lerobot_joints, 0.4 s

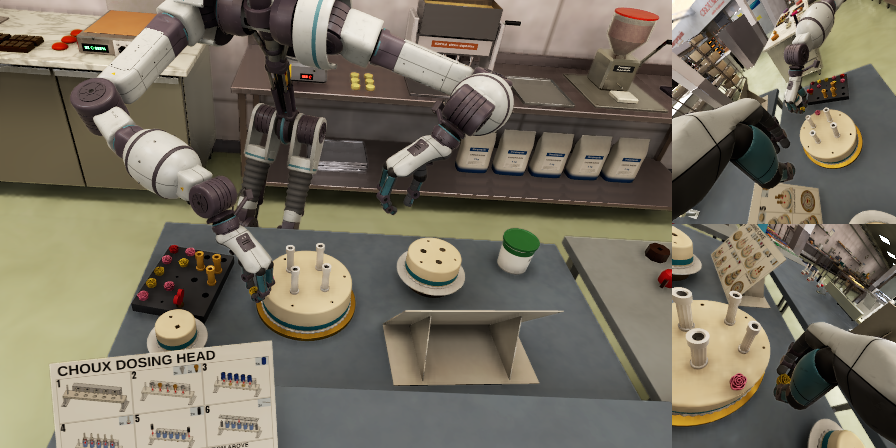R joints 90 9 -92 83 62 -46 13, 665 276 132, -1 0 -100, 41 91 0, 17, tips 22 38 153, 30 75 154, 6 75 155. L joints -16 72 50 111 103 -76 -38, 492 562 375, 0 0 -100, -71 71 0, 28, tips 21 -34 153, 30 -82 155, 6 -82 155. Torso joints 495. Base. Camera 1443 704 1021, -76 -23 -61, -35 93 8
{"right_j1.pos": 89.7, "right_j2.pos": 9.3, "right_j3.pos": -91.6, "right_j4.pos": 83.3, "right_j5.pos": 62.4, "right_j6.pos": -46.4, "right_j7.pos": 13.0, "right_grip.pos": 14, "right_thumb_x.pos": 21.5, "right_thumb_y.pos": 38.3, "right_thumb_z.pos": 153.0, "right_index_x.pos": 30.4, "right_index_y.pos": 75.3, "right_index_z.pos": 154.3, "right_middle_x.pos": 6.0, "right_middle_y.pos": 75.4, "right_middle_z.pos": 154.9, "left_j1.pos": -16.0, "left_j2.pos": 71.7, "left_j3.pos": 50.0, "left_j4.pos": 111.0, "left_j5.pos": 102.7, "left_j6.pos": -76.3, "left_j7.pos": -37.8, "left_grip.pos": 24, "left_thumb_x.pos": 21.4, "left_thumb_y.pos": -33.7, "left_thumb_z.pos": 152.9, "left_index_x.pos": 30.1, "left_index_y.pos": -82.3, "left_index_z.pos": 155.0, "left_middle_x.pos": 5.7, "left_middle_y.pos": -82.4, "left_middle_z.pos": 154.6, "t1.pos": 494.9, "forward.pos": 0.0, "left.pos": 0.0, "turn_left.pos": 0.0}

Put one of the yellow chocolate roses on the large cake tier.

{"right_j1.pos": 90.0, "right_j2.pos": 0.8, "right_j3.pos": -91.7, "right_j4.pos": 79.0, "right_j5.pos": 58.4, "right_j6.pos": -48.7, "right_j7.pos": 19.3, "right_grip.pos": 1, "right_thumb_x.pos": 21.7, "right_thumb_y.pos": 48.4, "right_thumb_z.pos": 150.3, "right_index_x.pos": 30.0, "right_index_y.pos": 69.6, "right_index_z.pos": 152.6, "right_middle_x.pos": 6.4, "right_middle_y.pos": 70.8, "right_middle_z.pos": 153.0, "left_j1.pos": -16.0, "left_j2.pos": 71.7, "left_j3.pos": 50.0, "left_j4.pos": 111.1, "left_j5.pos": 102.7, "left_j6.pos": -76.3, "left_j7.pos": -37.7, "left_grip.pos": 24, "left_thumb_x.pos": 21.0, "left_thumb_y.pos": -33.2, "left_thumb_z.pos": 152.8, "left_index_x.pos": 30.1, "left_index_y.pos": -82.2, "left_index_z.pos": 155.0, "left_middle_x.pos": 5.8, "left_middle_y.pos": -82.6, "left_middle_z.pos": 154.0, "t1.pos": 494.7, "forward.pos": 0.0, "left.pos": 0.0, "turn_left.pos": 0.0}
